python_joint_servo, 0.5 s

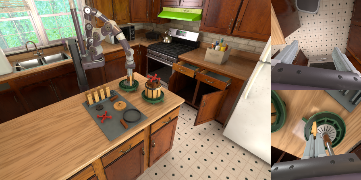R joints 47 26 21 102 -1 32 -106, 318 -467 1110, -1 0 -100, -86 50 1, 5. L joints 0 2 -8 134 0 51 -1, 320 186 1272, 0 -1 -100, 1 100 -1, 94. Torso joints 895. Base. Camera -99 -1649 1777, 30 77 -57, 92 -38 -3
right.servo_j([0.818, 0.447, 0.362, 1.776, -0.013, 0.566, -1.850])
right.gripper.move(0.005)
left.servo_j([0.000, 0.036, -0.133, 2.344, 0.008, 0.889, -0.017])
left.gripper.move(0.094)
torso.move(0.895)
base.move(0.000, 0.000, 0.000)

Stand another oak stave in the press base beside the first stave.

right.servo_j([0.591, 0.475, 0.354, 1.731, -0.003, 0.582, -2.075])
right.gripper.move(0.000)
left.servo_j([0.000, 0.035, -0.133, 2.345, 0.009, 0.890, -0.018])
